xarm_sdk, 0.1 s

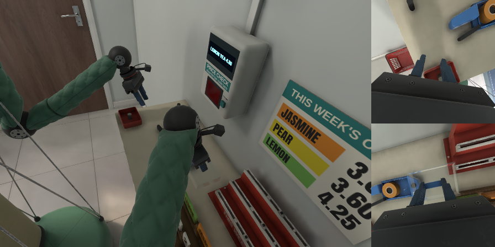R 694 -126 972, 37 5 -93, 15 -99 0, 39. L 558 276 949, 36 -16 -92, -41 -91 0, 38. Camera 512 -460 1470, 25 70 -67, 96 -27 8
right.set_servo_cartesian([694.5, -126.1, 971.9, 179.8, -22.2, 8.6])
right.set_gripper_position(301)
left.set_servo_cartesian([557.9, 276.4, 949.4, -179.8, -23.2, -24.2])
left.set_gripper_position(292)

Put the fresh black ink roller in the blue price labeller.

right.set_servo_cartesian([694.3, -126.2, 972.2, 179.8, -22.3, 8.6])
right.set_gripper_position(0)
left.set_servo_cartesian([611.7, 290.2, 948.8, -180.1, -24.1, -24.1])
